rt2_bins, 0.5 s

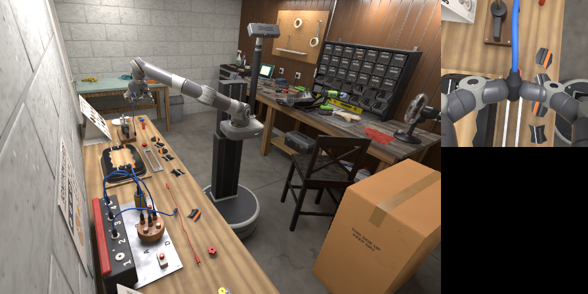R -97 -679 373, -52 -10 -85, -20 98 1, 9, tips 0 -18 157, 30 94 176, 0 14 160, -30 95 177. Base. Camera 1424 -745 867, -79 35 -49, 38 92 5

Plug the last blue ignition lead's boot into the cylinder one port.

0 95 135 184 120 166 134 255 128 128 128 128 128 128 128 128 128 128 128 128 128 128 128
